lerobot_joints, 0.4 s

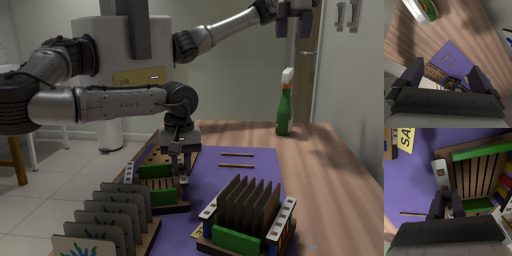R joints 81 38 -92 113 81 -86 109, 463 -134 83, 0 0 -100, -55 -83 0, 18. L joints 131 60 -107 105 114 -103 -63, 451 339 378, 0 0 -100, 95 -31 0, 94. Torso joints 364. Base. Camera 991 -545 413, -72 61 -32, 66 75 -3
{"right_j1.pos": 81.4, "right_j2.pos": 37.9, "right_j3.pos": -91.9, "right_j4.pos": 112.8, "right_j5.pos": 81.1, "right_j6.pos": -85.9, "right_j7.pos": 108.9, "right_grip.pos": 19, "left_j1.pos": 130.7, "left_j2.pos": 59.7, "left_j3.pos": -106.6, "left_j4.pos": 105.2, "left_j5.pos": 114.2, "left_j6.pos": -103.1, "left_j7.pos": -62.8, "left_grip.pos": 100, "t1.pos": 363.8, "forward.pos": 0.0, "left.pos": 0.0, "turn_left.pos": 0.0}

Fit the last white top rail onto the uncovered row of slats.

{"right_j1.pos": 79.8, "right_j2.pos": 37.8, "right_j3.pos": -93.0, "right_j4.pos": 113.2, "right_j5.pos": 80.0, "right_j6.pos": -85.3, "right_j7.pos": 109.6, "right_grip.pos": 0, "left_j1.pos": 130.9, "left_j2.pos": 60.0, "left_j3.pos": -106.6, "left_j4.pos": 105.5, "left_j5.pos": 114.4, "left_j6.pos": -103.3, "left_j7.pos": -62.7, "left_grip.pos": 100, "t1.pos": 362.7, "forward.pos": 0.0, "left.pos": 0.0, "turn_left.pos": 0.0}
